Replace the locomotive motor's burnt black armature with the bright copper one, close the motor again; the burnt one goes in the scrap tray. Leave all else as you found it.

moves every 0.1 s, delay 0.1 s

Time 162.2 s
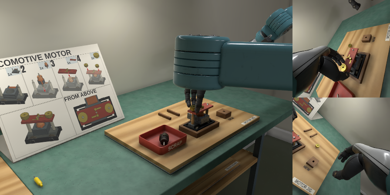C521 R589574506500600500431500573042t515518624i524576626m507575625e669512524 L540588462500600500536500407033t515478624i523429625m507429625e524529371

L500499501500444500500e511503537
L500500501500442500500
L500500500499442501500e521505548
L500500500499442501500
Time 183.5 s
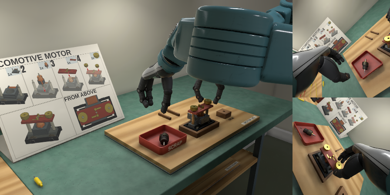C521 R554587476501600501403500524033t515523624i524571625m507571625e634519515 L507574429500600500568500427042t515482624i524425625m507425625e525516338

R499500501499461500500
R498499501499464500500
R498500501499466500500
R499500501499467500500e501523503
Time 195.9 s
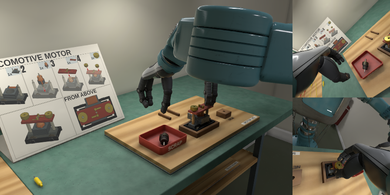C521 R554588476500600499510499400026t515526624i524568625m506568625e616539500 L507574429500600500569500427042t515482624i524425625m507425625e525516338

Rt500501500i500495500m500496500
Rt500501500i500500499m500500499
Rt501507498i500499499m500498498
R500500500501505500500t501513496i499496498m500496498
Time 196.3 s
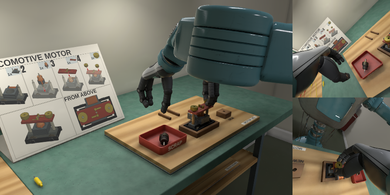C521 R554588476500600499517499401021t515528624i524564625m506564625e615539499 L507574429500600500568500427042t515482624i524425625m507425625e526516338

R500501500501515500500
R500501500501528500500t501511497i499494499m500495499e525502525
R500500500500543500500t501511497
R500500500500551500500t501512497i499493499
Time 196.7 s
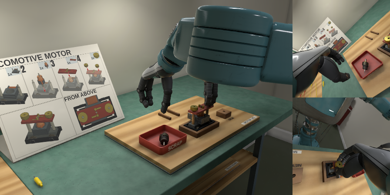C521 R554589476500600501495501400018t515531623i524564624m506563624e621539505 L507574429500600500568500427042t515482624i524425625m507425625e525516338

R500501500499550501500t501515496i499493498m500495498e537493526
R499501500499547501500t502516495i499492497m500494497
R499500500499544500500
R499500500499542500500
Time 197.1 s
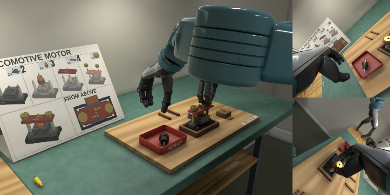C521 R554589476500600501424501435017t515531624i524563624m506562624e638535517 L508574429500600500568500427042t515482624i524425625m507425625e525516338

R500500500499541500500e506495503
R499500500500542500500
R499501500500543500500
R499500500500546501500
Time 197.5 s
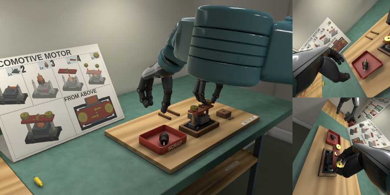C521 R554589476501600500400501491017t515531624i524563624m506562624e638534517 L507574429500600500568500427042t515482624i524425625m507425625e525516338

R499500500500552500500
R498500500500556500500e464505477
R498500500501557500500
R499501500501557500500e459506466
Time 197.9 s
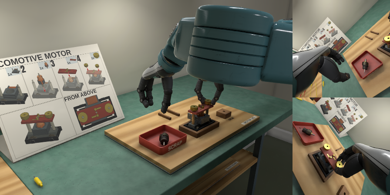C521 R554589476500600499422500563017t514531624i524563624m506563624e625536509 L507574429500600500568500427042t515482624i524425625m507425625e525516338

R500501500500558499500e460492464
R500501500500558499500e461474461
R500501500501557498500e466470459
R500500500501557499500t505516495m500494498e472487460
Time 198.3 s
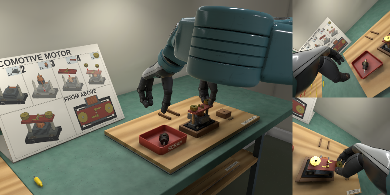C521 R554589476499600499485501599017t514531623i524563624m506563624e613532497 L507574429500600500569500427042t515482624i524425625m507425625e525516338

R500500501501558499500e478503462
R500500500500552499500e482503466
R500500500500540499500e487499472
R500500500500526500500t502509498i499496499m500497499
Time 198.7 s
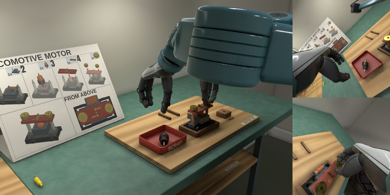C521 R553589476500600500568500574017t516531624i524563624m506562624e602529479 L507574428500600500569500427042t515482624i524425625m507425625e525516338

R501499500500512500500t500501500i500499500m500499500e497498492
R501499500500497500500t500499500i500501500m500501500
R500498501500483500500t500499500i500501500m500502500e504497511
R500497501500469500500t500499500i500502500m500502500
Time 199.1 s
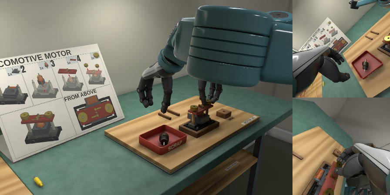C521 R554589476500600500577500564019t515529624i524564625m506563624e602528477 L507574429500600500568500427042t515482624i524425625m507425625e526516338

R500498500500456500500t500498500i500503500m500502500e513496528
R500499500500447500500t500497500i500503500m500503500e516490531
R500500500500444500500t500497499
R501500500500444499500t500497500i500502500m500503500
